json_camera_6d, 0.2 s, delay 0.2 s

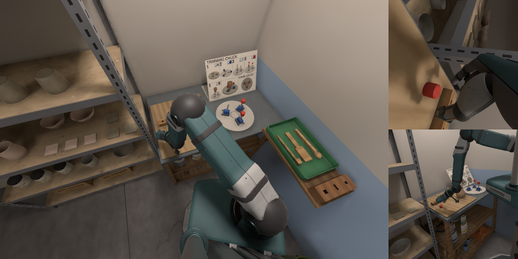R -188 19 935, 6 -24 97, -100 -6 4, 34, tips 15 13 125, 15 81 126, 6 44 74. Camera 869, 0 -53 -85
{"arm": {"position": [-0.188, 0.019, 0.935], "rotation": [-0.050, 0.968, 0.247, -0.997, -0.063, 0.044], "gripper": 0.034, "thumb": [0.015, 0.013, 0.125], "index": [0.015, 0.081, 0.126], "middle": [0.006, 0.044, 0.074]}}

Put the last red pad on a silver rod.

{"arm": {"position": [-0.188, 0.028, 0.948], "rotation": [-0.051, 0.968, 0.247, -0.997, -0.063, 0.043], "gripper": 0.028, "thumb": [0.015, 0.017, 0.124], "index": [0.015, 0.077, 0.126], "middle": [0.006, 0.044, 0.074]}}
